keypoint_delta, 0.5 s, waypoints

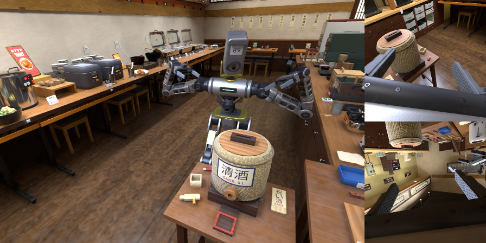R 48 296 1228, 55 22 -80, 80 11 58, 110. L 497 322 1026, -87 30 -39, -27 37 89, 110. Base. Camera 1446, -1 45 89, 100 3 0

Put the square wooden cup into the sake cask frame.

B510500521
